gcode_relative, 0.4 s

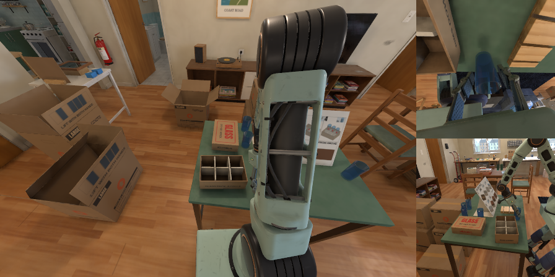R 271 -118 71, -45 -12 -88, 26 -97 0, 66. Base. Camera 1 133 667, 70 -2 -72, -3 -100 0

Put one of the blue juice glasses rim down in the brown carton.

G91 G1 X-0.3 Y-0.2 Z0.0 A0.0 B0.0 C0.0 S40.4
